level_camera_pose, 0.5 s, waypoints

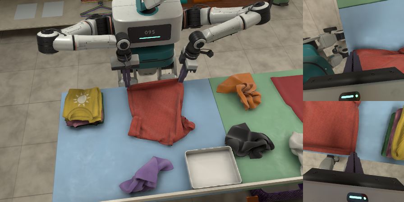R -128 1072 908, 2 100 -10, -99 0 -13, 2. L 138 1074 940, -21 98 -2, 12 0 -99, 3. Base. Camera 1115, -1 80 60, 100 1 0
R468768477502600490401500487002 L535768485479598498512500401003 B500500500

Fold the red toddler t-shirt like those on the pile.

R467772478500600502401500488000 L534772487489599504512505401000
